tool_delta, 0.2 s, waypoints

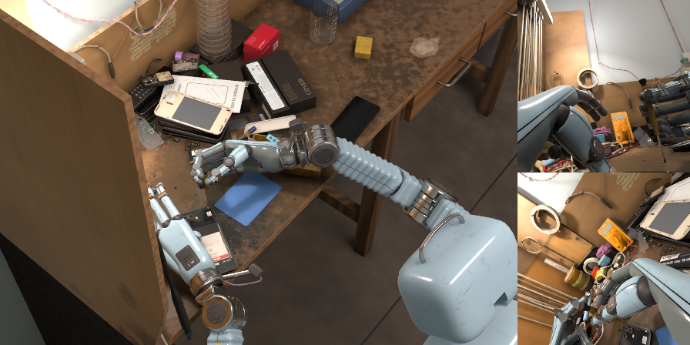R -102 1275 976, -56 -1 -83, -80 27 54, 4, tips 17 76 127, 24 94 125, 7 100 128, -11 108 123, -28 111 106. L -161 1323 919, -10 60 80, 60 68 -43, 108, tips 15 -30 126, 25 -155 128, 6 -155 127, -9 -63 72, -21 -61 62. Camera 2145, 0 79 61, 100 0 0

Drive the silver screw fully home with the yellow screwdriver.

R497502500513495499496t502507498i499492497m501500500r500500500l500499500 L499500501500500500500t499502500r500500500l501500500
